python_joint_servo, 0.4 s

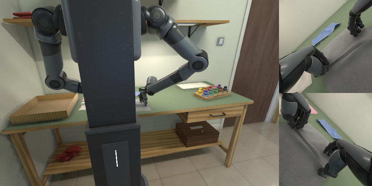R joints -16 54 -46 108 -15 -32 64, 366 -236 22, 0 0 -100, 98 19 0, 55, tips 17 11 124, 27 82 125, 6 83 125, -16 83 121. L joints 17 19 -81 88 -19 -66 88, 378 -59 16, -1 -1 -100, -99 11 1, 0, tips 17 -44 122, 25 -60 124, 6 -55 124, -13 -53 121. Torso joints 810. Base. Camera -621 -20 489, 92 -17 -36, -19 -98 -2
right.servo_j([-0.271, 0.935, -0.811, 1.879, -0.268, -0.560, 1.124])
right.gripper.move(0.055)
right.move_thumb(0.017, 0.011, 0.124)
right.move_index(0.027, 0.082, 0.125)
right.move_middle(0.006, 0.083, 0.125)
right.move_ring(-0.016, 0.083, 0.121)
left.servo_j([0.292, 0.329, -1.413, 1.541, -0.327, -1.147, 1.539])
left.gripper.move(0.000)
left.move_thumb(0.017, -0.044, 0.122)
left.move_index(0.025, -0.060, 0.124)
left.move_middle(0.006, -0.055, 0.124)
left.move_ring(-0.013, -0.053, 0.121)
torso.move(0.810)
base.move(0.000, 0.000, 0.000)

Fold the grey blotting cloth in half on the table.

right.servo_j([-0.262, 0.905, -0.815, 1.835, -0.279, -0.542, 1.122])
right.gripper.move(0.056)
left.servo_j([0.294, 0.327, -1.412, 1.533, -0.325, -1.143, 1.539])
left.move_thumb(0.021, -0.069, 0.109)
left.move_index(0.024, -0.045, 0.118)
left.move_middle(0.006, -0.045, 0.120)
